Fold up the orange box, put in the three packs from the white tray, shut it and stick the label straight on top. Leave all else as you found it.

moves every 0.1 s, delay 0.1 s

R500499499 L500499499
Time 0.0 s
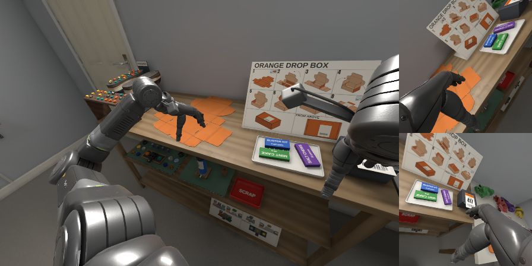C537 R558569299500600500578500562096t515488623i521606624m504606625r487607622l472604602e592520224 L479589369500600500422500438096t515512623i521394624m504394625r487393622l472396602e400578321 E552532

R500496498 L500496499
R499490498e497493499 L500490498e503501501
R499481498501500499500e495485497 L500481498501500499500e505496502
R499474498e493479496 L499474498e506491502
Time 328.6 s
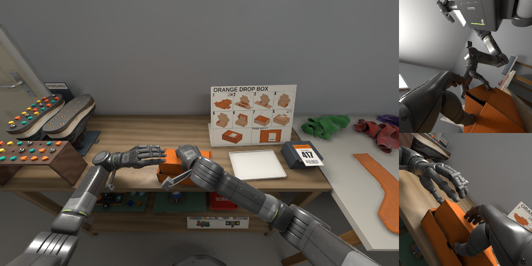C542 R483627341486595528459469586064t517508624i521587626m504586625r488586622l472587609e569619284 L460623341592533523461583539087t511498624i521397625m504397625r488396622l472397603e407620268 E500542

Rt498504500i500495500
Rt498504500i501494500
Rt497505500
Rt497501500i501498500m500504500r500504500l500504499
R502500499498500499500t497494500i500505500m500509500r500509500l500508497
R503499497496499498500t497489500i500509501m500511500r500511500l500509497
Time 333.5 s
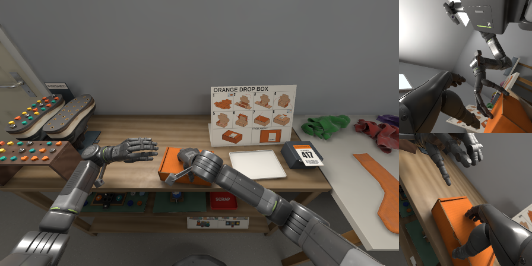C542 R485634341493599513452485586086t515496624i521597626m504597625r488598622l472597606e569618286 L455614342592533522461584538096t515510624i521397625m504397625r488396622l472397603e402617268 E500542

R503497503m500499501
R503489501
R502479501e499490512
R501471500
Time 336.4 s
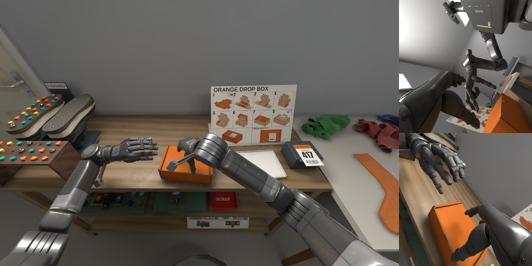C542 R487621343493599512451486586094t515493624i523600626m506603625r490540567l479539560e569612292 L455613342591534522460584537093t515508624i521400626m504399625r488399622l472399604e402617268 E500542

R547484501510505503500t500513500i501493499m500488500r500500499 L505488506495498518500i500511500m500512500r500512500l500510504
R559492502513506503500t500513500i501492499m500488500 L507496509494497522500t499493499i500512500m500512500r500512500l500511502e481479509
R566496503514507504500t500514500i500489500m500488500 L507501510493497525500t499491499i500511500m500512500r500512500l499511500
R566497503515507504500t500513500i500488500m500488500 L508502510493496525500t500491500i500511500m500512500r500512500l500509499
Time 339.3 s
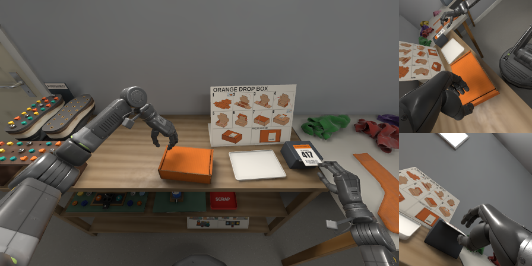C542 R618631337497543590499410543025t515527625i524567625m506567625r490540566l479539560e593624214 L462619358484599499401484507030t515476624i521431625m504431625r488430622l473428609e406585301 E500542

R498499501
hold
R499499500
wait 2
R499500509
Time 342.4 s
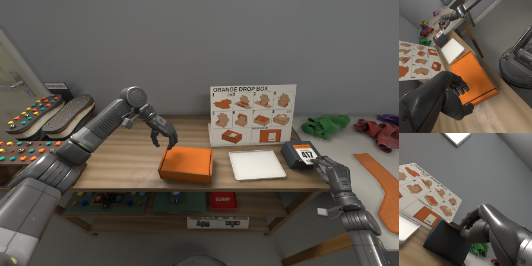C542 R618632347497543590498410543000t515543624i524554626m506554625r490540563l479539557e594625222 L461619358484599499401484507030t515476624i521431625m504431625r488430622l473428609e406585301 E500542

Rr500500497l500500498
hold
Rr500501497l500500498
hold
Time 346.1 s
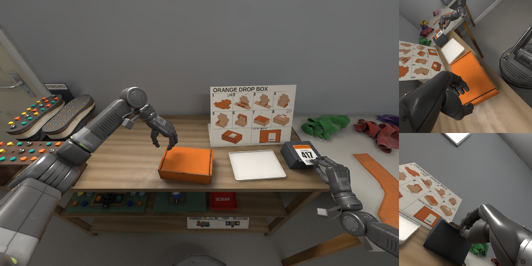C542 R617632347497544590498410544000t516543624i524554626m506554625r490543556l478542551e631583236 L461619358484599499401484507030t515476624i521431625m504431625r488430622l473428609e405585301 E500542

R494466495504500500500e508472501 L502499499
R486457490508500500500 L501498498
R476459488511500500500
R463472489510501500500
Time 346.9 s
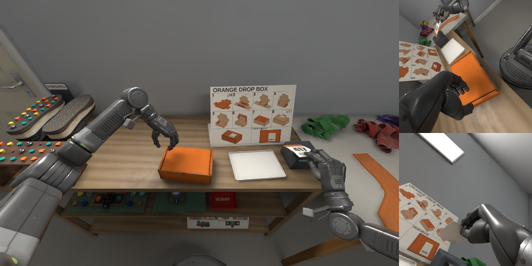C542 R597614341500529596499404529000t515543624i524553626m506554625r490543556l478542551e634575237 L462619358484599498401484507030t515476624i521431625m504431625r488430622l473428609e406585301 E500542

R447499495503502500500
R447499494503502500500
R446499494503502500500
R447499495503502499500
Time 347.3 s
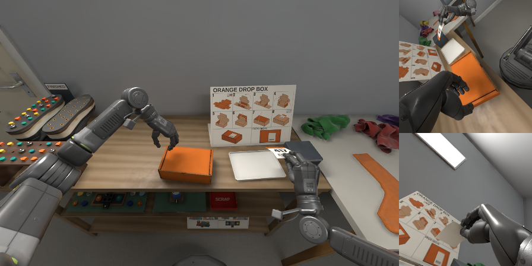C542 R576613339503525597501403525000t515543624i524553626m506554625r490543556l478542551e628592237 L462619358484599499401484507030t515476624i521431625m504431625r488430622l473428609e406585301 E500542

R447499495503502499500e471542506
R447499495503502500500e467541508
R447499495503502500500e464540508
R448499495503502500500e460537507
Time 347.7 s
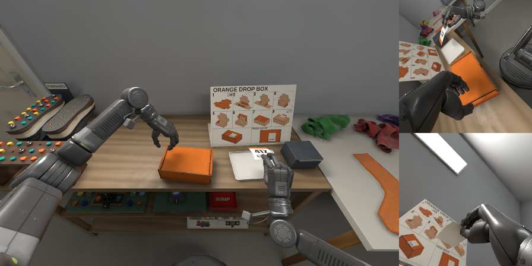C542 R556613337507521598501402521000t515543624i524553626m506554625r490543556l478542551e616609238 L462619358484599498401484507030t515476624i521431625m504431625r488430622l473428609e406585301 E500542

R447500495502502500500e458535508
R448500498502502500500e456531510
R447501501e455528512
R448501503e455523513
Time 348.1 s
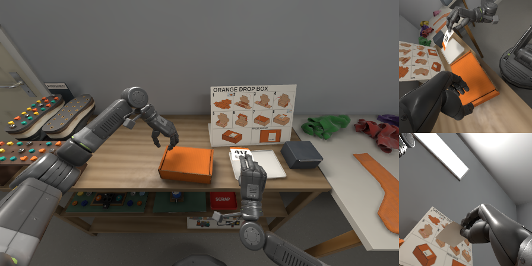C542 R536613336510518598501402518000t515543624i524553626m506554625r490543556l478542551e599623241 L463619358484599499401484507030t515476624i521431625m504431625r488430622l473428609e406585302 E500542

R448501505t502515494i497490496m499492496
R449502506
R449501506
R449502505e455509515
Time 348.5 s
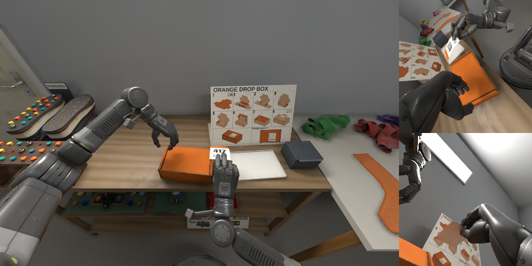C542 R515614338511518598501402518000t515543624i523553625m506554625r490543556l478542551e581631246 L463619358484599499401484507030t515476624i521431625m504431625r488430622l473428609e406585301 E500542

R451501505e459504520
R454501505e461502519
R460501504e464501514
R467501503e469500509
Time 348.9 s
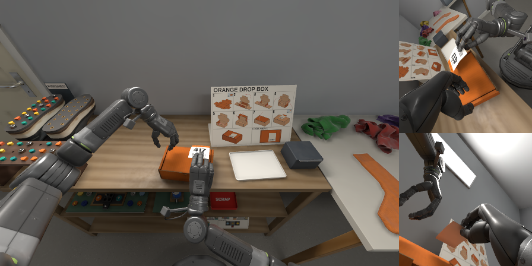C542 R496615341510517598501402517000t515543624i523553625m506554625r490543556l478542551e564634253 L463619358484599499401484507030t515476624i521431625m504431625r488430622l473428609e407585301 E500542

R476500502
R488499501
hold
hold
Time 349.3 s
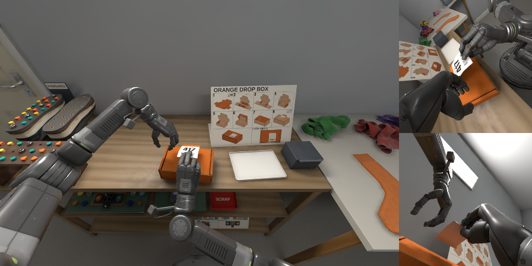C542 R488615341510518598501402518000t515543624i523553625m506554625r490543556l478542551e555634256 L463619358484599499401484507030t515476624i521431625m504431625r488430622l473428609e407585301 E500542

hold
hold
L501498499
R503499499 L502498498
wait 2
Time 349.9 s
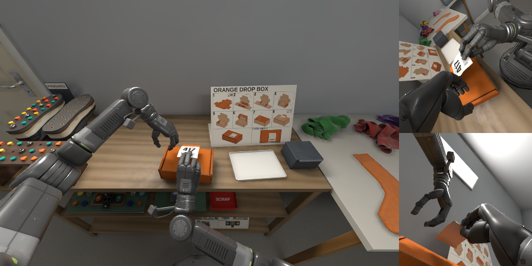C542 R488615341510518598501402518000t515543624i523553625m506554625r490543556l478542551e555634255 L463619358484599498401484507030t515476624i521431625m504431625r488430622l473428609e407585301 E500542

hold
R502506500499500500500
R502513500498500500500
R502519501497500500500
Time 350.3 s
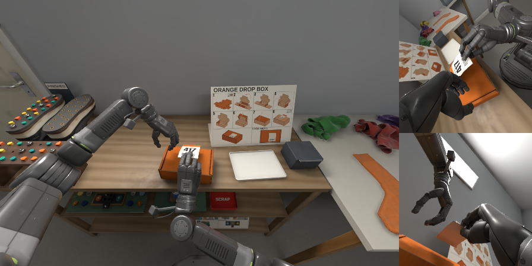C542 R488617342510519598501402519000t515543624i523553625m506554625r490543556l478542551e555634255 L463619358484599499401484507030t515476624i521431625m504431625r488430622l473428609e407585301 E500542

R502520501497500501500 L503499500
R501521500497500501500 L511500500
R501521498 L521502501
R501517498498499500500 L530504501
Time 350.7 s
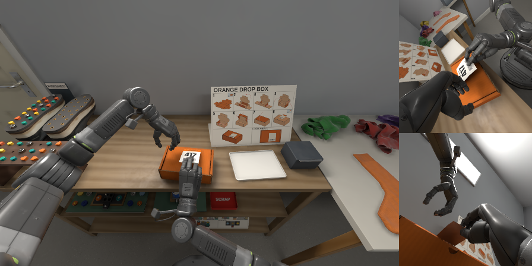C542 R489625342510522597502403522000t515543624i523553625m506554625r490543556l478542551e555634254 L465619358484599498401485507030t515476624i521431625m504431625r488430622l473428609e408585302 E500542

R502512499e501500501 L534505501
R501506499e501500502 L536505501
Re500500502 L534505501
L527510501
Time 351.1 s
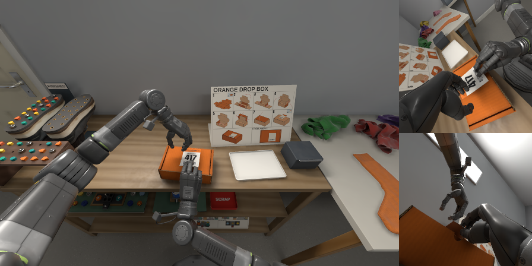C542 R489630342509524597502403524000t515543624i523553625m506554625r490543556l478542551e555634254 L478622359484599498401484507030t515476624i521431625m504431625r488430622l473428609e416586305 E500542

L519515500500499500500
L510517499
L503515499
L501512499
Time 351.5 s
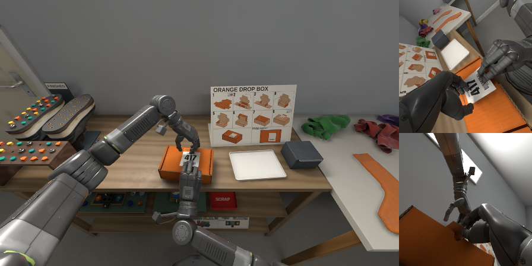C542 R488630342509524597502403524000t515543624i523553625m506554625r490543556l478542551e555634254 L485628359484599498401484506030t515476624i521431625m504431625r488430622l473428609e421588306 E500542

Rt502514495 L500511499
L501509499
L499510499
Li500497501
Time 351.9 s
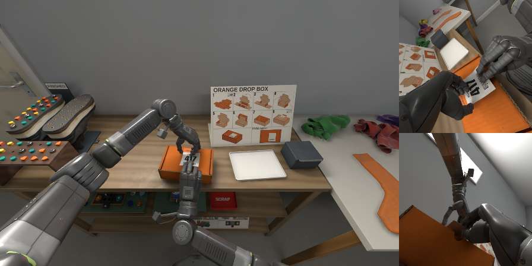C542 R488630342509524597501403524000t515543624i523553625m506553625r490543556l478542551e555634254 L485630360485599498401485506028t515476624i521434624m504432625r488430622l473428609e422590306 E500542

hold
Li500494502m500497501
hold
Li500493502
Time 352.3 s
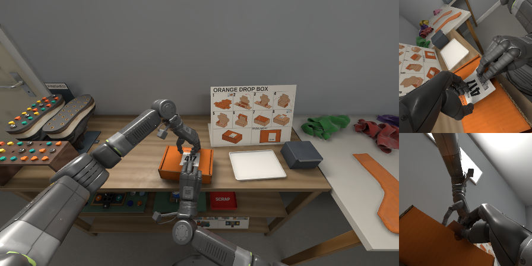C542 R488630342509524597501403524000t515542624i523553625m506553625r490543556l478542551e555634254 L485631360486599498401486506028t515476624i521434624m504433624r488430622l473428609e422590306 E500542

Li499492502m500496502
hold
R500497499t501508497i499495498m500496498 Li499491502m501496502
R500495499t500499500i500499500m500499500 Li500491502
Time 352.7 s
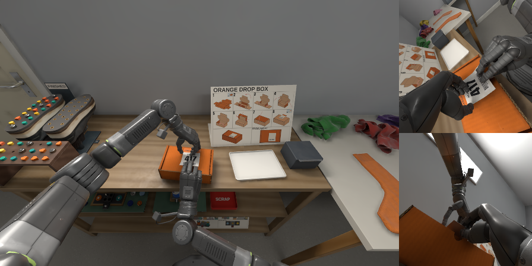C542 R489630342509524597501403524000t515542624i523553625m506553625r490543556l478542551e555634254 L485630360486599498401486506028t515476624i521434625m504432625r488430622l473428609e422590306 E500542

R501493499i500501500m500501500 Li500490502m500496502
R501492499t500499500i500502500m500502500 Lm500495502
R500493499t500500499i500503500m500503500 Li500489502
R500494498t500500499i500504500m500504500
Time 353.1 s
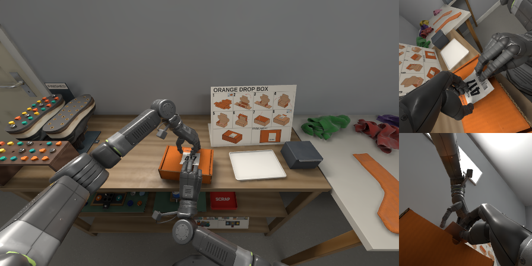C542 R489628342509524597501403524003t515537626i523554625m506555625r490543556l478542551e555634254 L485630360486599499401486506029t515476624i521433625m504431625r488430622l473428609e422590306 E500542

R500495495t500495498i500508500m500509500r500499504l500499503 Li500488502
R500496492t500495498m500507500
R499497489i500505500r500497504l501498506
R498498485t500501498r500499505 Li500489502
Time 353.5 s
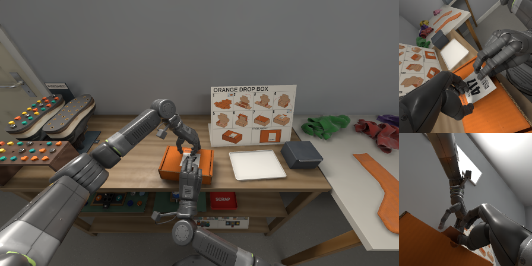C542 R489626341509524597501403524021t515527625i523562625m506563625r490542559l478541554e555635254 L485630360486599498401486506030t515476624i521431625m505431625r488430622l473428609e422590306 E500542

R498499483t500503498r500499505l500500503
R497498480t500505498r500501503l500500502 Li500491501m499496502
R497499479499500500500t500506498r500500502 Li500492501
R497499480t500508498r500500502e501502490 Lm499496501
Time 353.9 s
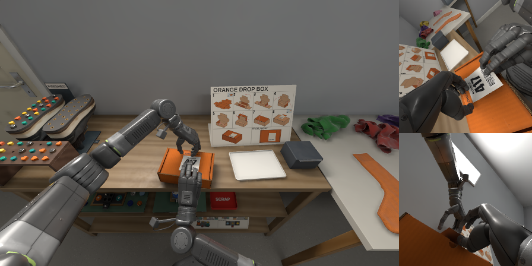C542 R488626335509523597501403523023t515525624i523563625m506563625r490541564l478540558e556635250 L485630359486599498401487507032t515476624i522428626m504430625r488430622l473428609e422590306 E500542

R498499485l501500501 Li499494501
Rt500509498 Lm499497501
Rt500508498 Li498495500
Rt499507499 Li499495500m499499500
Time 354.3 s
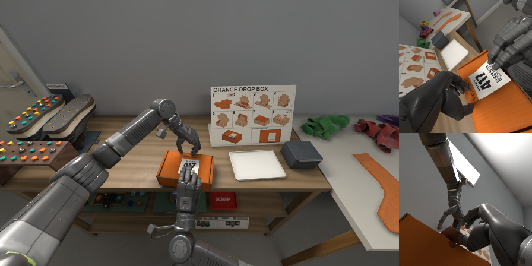C542 R488626331510524597501403524018t515530624i523563625m506563625r490540566l479539559e556636248 L485630360487599498401487506033t515476624i521428626m504428626r488430622l473428609e422590306 E500542

Li499496500
Rt500500501 Li499496501m500500501
R500500501t500496501 Li499497501
Rt501496501
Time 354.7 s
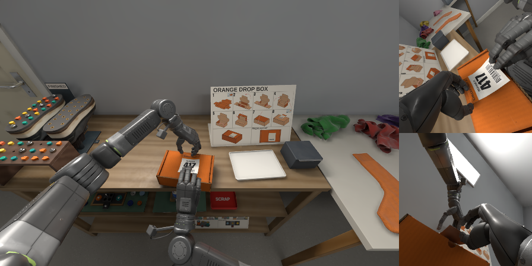C542 R487626331509524597501403524014t515534623i523563625m506563625r490540566l479539559e556636248 L485630360486599499401487506032t515476624i521429625m503429625r488430622l473428609e422591306 E500542

R498500502500502501500 Li500497501m501500501
R496500502500504500500 Li500497501m501500501
R495500502500505500500 Li500497501m501500501
R496500502499504500500
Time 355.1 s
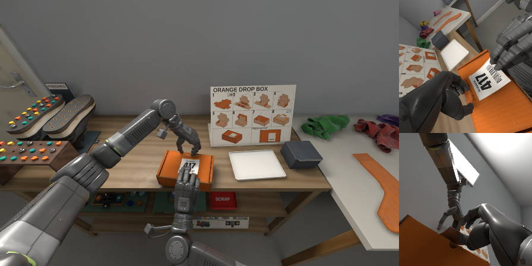C542 R486626331513524596502403524017t515531624i523563625m506563625r490540566l479539559e554636248 L485630360486599499401487506031t515476624i521429625m504430625r488430622l473428609e422591306 E500542

Li500498502m500500501
R499500502500501500500 Li499498501
hold
Li500498500
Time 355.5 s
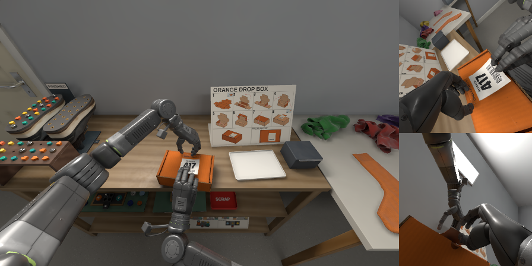C542 R486626331516524596503403524017t515531624i523563625m506563625r490540566l479539559e551636248 L486630360487599499401487506031t515476624i521430626m504430626r488430622l473428609e422591306 E500542

hold
Li500499501
hold
R499501503 Lm500499500
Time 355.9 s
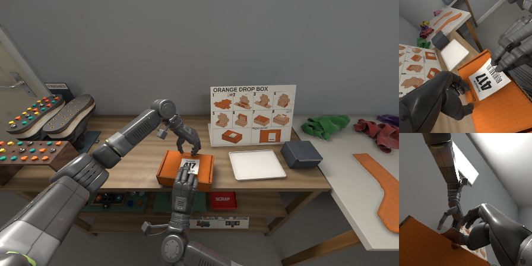C542 R486626331516524596503403524017t515531624i523563625m506563625r490540566l479539559e550636248 L486630360487599499401487506031t515476624i521430626m504431626r488430622l473428609e422591306 E500542

L496510501
Li500499500
Lm500500499
L496510501500500503500
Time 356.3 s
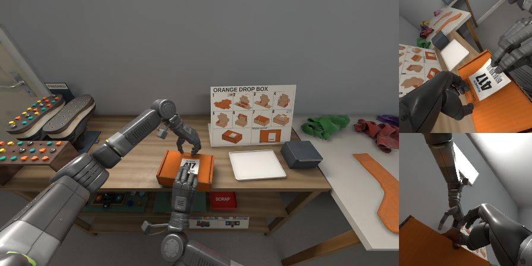C542 R485626332516524596503403524017t515531624i523563625m506563625r490540566l479539559e550636248 L486630360487599499401487506031t515476624i521431625m504431625r488430622l473428609e422591306 E500542

hold
R500500501497500500500 Lm500500501
R499500502492500501500
R499499503487500502500
R499498502484500503500e495500491
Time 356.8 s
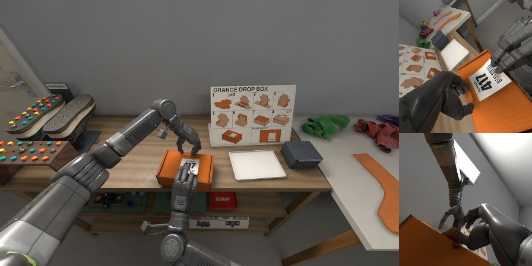C542 R485626332515528595504404528017t515531624i523563625m506563625r490540566l479539559e550636247 L486630360486599499401486506030t515476624i521431625m504431625r488430622l473428609e422591306 E500542

R498499501483500503500e496500497
R497498500483500503500e496499503
R497499499484500502500e496499505 Li500497501
R497498497486500502500e496499504
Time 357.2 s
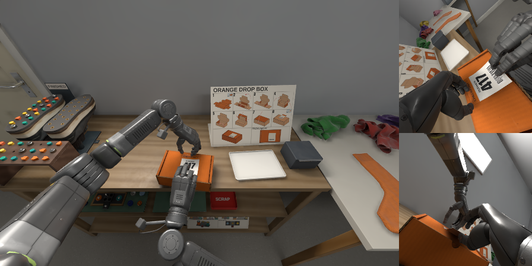C542 R485627332514549586507413548017t515531624i523563625m506563625r490540566l479539559e548636245 L486630360486599499401486506030t515476624i521432625m504431625r488430622l473428609e422591306 E500542

R498499496489500501500
hold
hold
hold
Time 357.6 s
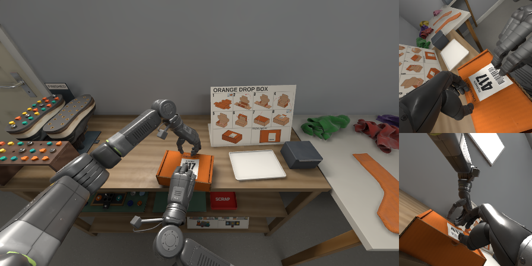C542 R484627330513561578509421561017t515531624i523563625m506563625r490540566l479539559e546636246 L486630360486599499401486506030t515476624i521431625m504431625r488430622l473428609e422591306 E500542

R503503493e509501504 L499503500500500501500i500496502m500499501
R507506484e517501504 L501497499
R511509477e521502497 L502491499500500500500i500496501
R514512476e519502489 L502486499
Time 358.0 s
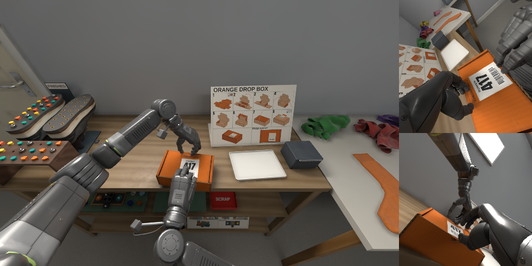C542 R485628326513561578508421561017t515531624i523563625m506563625r490540566l479539559e549636246 L486630359486599499401486506031t515476624i521431626m504430626r488430622l473428609e422590306 E500542

R516519482 L501488499i500501499m500500499
R516524490 L500493499500499501500i500503499
R516525496
R514523499 L499499500
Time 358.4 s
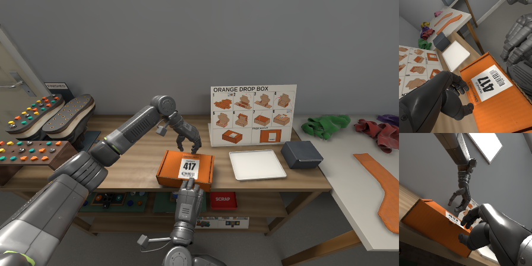C542 R490635319513561578509421561017t515531624i523563625m506563625r490540566l479539559e557636242 L486626359486599499401486506031t515476624i521429626m504430625r488430622l473428609e421589306 E500542

R510514504
R505505510
R503500515 L500499499500499501500
R503500518
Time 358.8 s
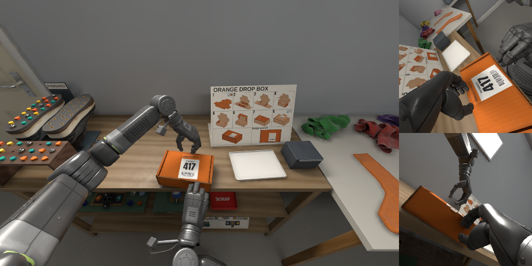C542 R494641321513561578509421561017t515531624i523563625m506563625r490540566l479539559e561636241 L486626359486599499401486506031t515476624i521431626m504430625r488430622l473428609e421589306 E500542

R503499520 L499499500
R503499519m501500501e501498514
R503499516
R504498510 L500499499500499500500
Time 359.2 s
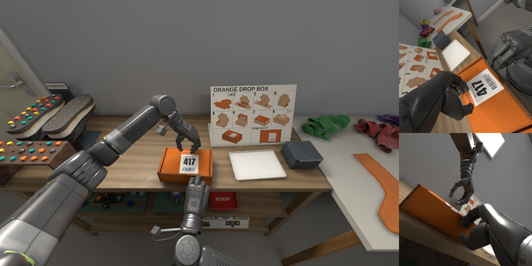C542 R495641328513561578509421561017t515531624i523563625m506563625r490540566l479539559e561636246 L485626359485599499401485505031t515476624i521431626m504430625r488430622l473428609e421589306 E500542

R510494494 L500500499
R519487479 L499499499500499501500
R532479476
R543472484e537495481
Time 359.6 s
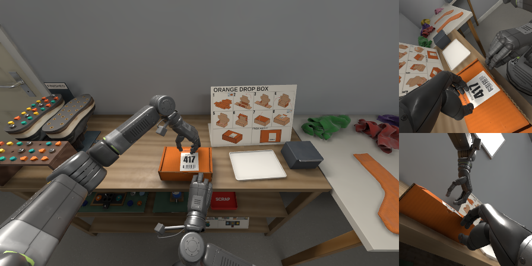C542 R499639327513562578509421561017t515531624i523563625m507563626r490540566l479539559e565635245 L485626359485599498401485504031t515476624i521431626m504430625r488430622l473428609e421589306 E500542

R549468493
R548468497
R545469499
R540472499
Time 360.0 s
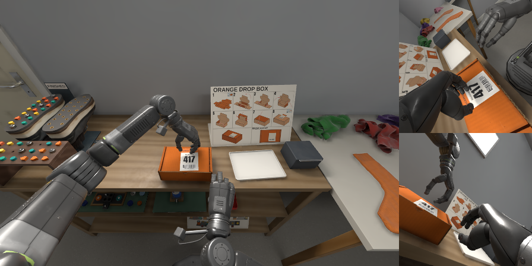C542 R517628323513562578509421561017t515531624i523563625m507563626r490540566l479539559e580633239 L485626359484599498401484503031t515476624i521431626m504430625r488430622l473428609e421589306 E500542

R534476499
R526481498
R515489499
hold
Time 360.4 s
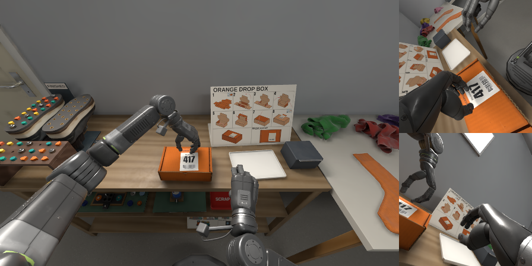C542 R530618323513562578509421561017t515531624i523563625m507563626r490540566l479539559e592627238 L485626359484599498401484503031t515476624i521431626m504430625r488430622l473428609e420589306 E500542

R500499500
hold
hold
hold
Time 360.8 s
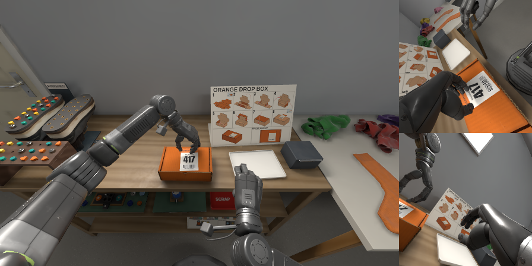C542 R532617323513561578509421561017t515531624i523563625m507563626r490540566l479539559e593627238 L485626359484599499401484503031t515476624i521431626m504430625r488430622l473428609e420589306 E500542

hold
R500499498 L499500500
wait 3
Rt500497500i500503500m500503499 L496502501499497500500
Rt500491500i500509500m500509499 L493506502499495500500e493500497
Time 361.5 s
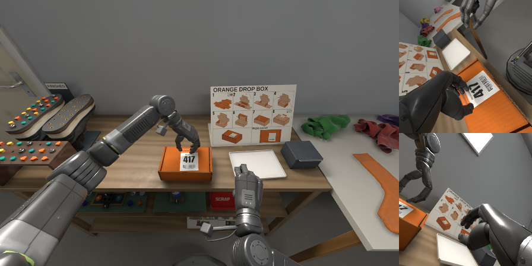C542 R532617322513561578509421561017t515531624i523563625m507563626r490540566l479539559e593627238 L484626359484599499401484504031t515476624i521431626m504430625r488430622l473428609e420589306 E500542

Rt500486500i500514500m500514500 L494510502500495500500
Rt500483500i500516500m500516500 L497512500
Rt500487500i500513500m500512500 L500510499
L500507499
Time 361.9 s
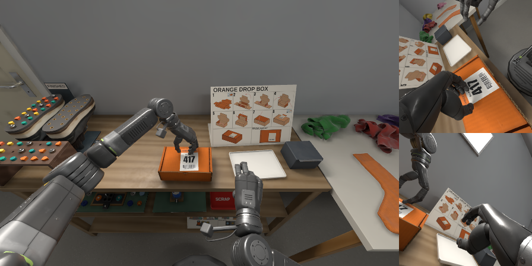C542 R532617322513561578509421561045t515517624i523577625m507577625r490540566l479539559e594627238 L483630360484599497401484498031t515476624i521431626m504430625r488430622l473428609e419590305 E500542

Lm500500501
hold
L499498500
L498493497i500498500m500498501
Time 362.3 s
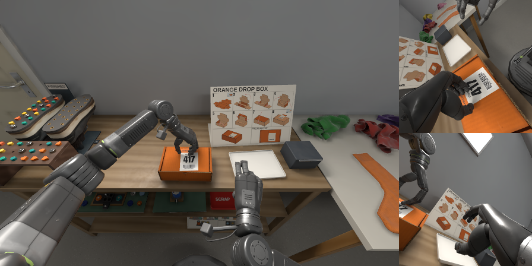C542 R532617323513561578509421561059t515510624i523585625m507584625r490540566l479539559e593627238 L483630360485599498401485498029t515476624i521432625m504432625r488430622l473428609e419590305 E500542

L498492485i500498500
L499494473
L499502476
L500508489i500501500
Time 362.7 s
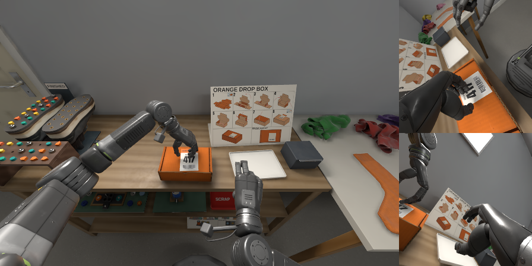C542 R532617322513561578509421561059t515510624i523585625m507584625r490540566l479539559e594627237 L482629353484599498401484498031t515476624i521430625m504430626r488430622l473428609e415591303 E500542

L500510498
L500508500
hold
L499504500
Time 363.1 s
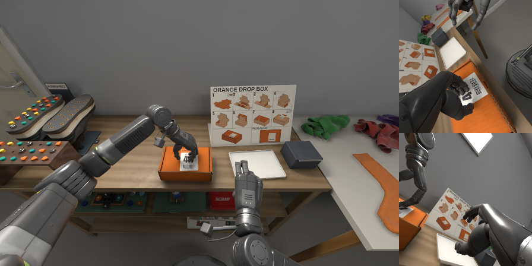C542 R532617323513561578509421561059t515510624i523585625m507584625r490540566l479539559e593627238 L483631352485599498401485498029t515476624i521432625m504432624r488430622l473428609e414593302 E500542

L499498500i500498501
L498493498
L499492485m500498501
L499495473
L499503475i500501500
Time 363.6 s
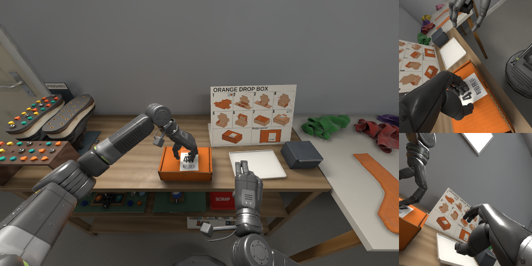C542 R532617322513561578509421561059t515510624i523585625m507584625r490540566l479539559e594627237 L482629350484599497401484498031t515476624i521430626m504430626r488430622l473428609e413593301 E500542

L499508488m500501500
L500509498
L500507501
Lm500499500
